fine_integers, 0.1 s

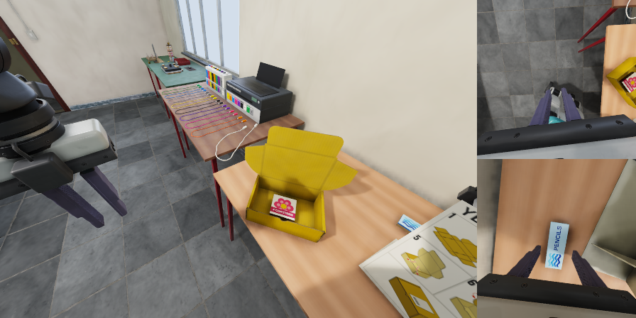R 406 -633 74, 0 0 -100, -63 77 0, 81. L 295 249 302, 0 0 -100, 63 -77 0, 26. Base. Camera 153 3 576, 74 3 -67, 4 -100 0
40579,-63277,7393,-10545,29584,40,8114,29455,24941,30231,29591,10543,-18,2628,0,0,0

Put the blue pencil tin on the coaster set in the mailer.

40587,-63476,4194,-10592,29569,24,8114,29472,24924,30231,29593,10544,-20,2628,1,1,0
